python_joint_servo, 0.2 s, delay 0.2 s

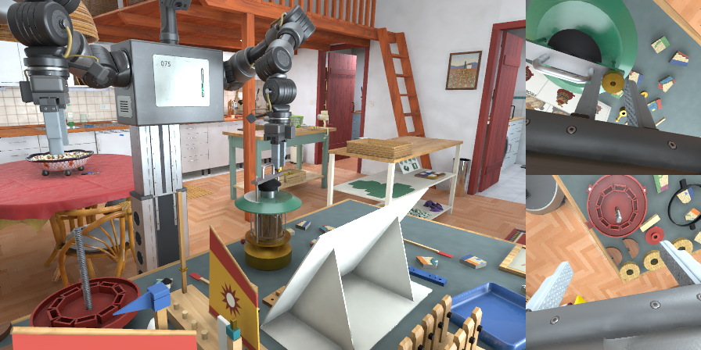R joints 134 54 -138 102 -75 22 -123, 481 -449 400, 0 0 -100, 96 -29 0, 110. L joints 114 2 -131 96 -49 21 -158, 528 97 289, 0 0 -100, -35 94 0, 30. Torso joints 900. Base. Camera 1194 -589 490, -71 66 -24, 68 73 0
right.servo_j([2.341, 0.947, -2.410, 1.778, -1.303, 0.384, -2.150])
right.gripper.move(0.110)
left.servo_j([1.995, 0.040, -2.289, 1.670, -0.854, 0.362, -2.751])
left.gripper.move(0.030)
torso.move(0.900)
base.move(0.000, 0.000, 0.000)

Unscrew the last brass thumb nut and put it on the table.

right.servo_j([2.341, 0.945, -2.409, 1.778, -1.303, 0.384, -2.149])
left.servo_j([1.984, 0.042, -2.293, 1.670, -0.850, 0.349, -2.754])
left.gripper.move(0.000)
